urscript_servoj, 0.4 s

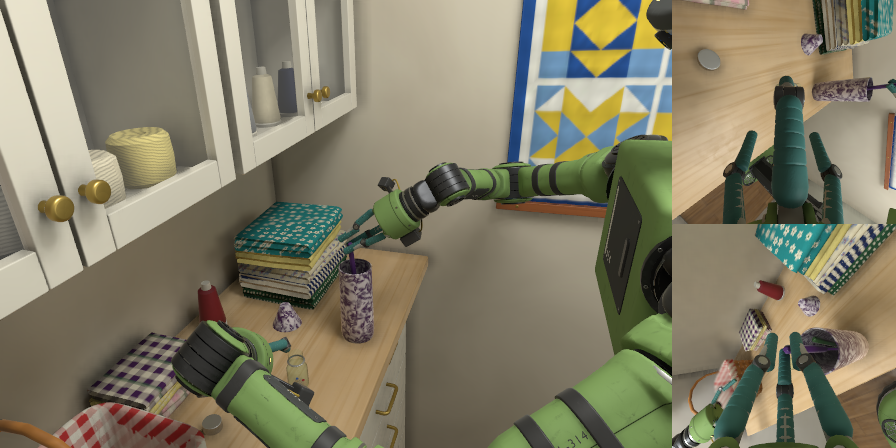R joints 58 47 -59 127 -153 81 91, 562 -148 223, 81 10 -57, -17 -90 -41, 17. L joints 50 33 -28 74 -96 82 -143, 603 159 158, 23 -70 -68, 21 -65 73, 80. Torso joints 827. Camera 264 637 645, 35 -84 -41, -93 -36 -6
servoj([1.0092, 0.8218, -1.0364, 2.2182, -2.6687, 1.4064, 1.5873]) # right
rq_move(212) # right
servoj([0.8734, 0.5720, -0.4912, 1.2930, -1.6763, 1.4362, -2.4940]) # left
rq_move(54) # left
set_torso([0.827])

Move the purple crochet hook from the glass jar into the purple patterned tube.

servoj([0.9024, 0.8194, -1.0795, 2.1669, -2.7801, 1.3090, 1.6101]) # right
rq_move(239) # right
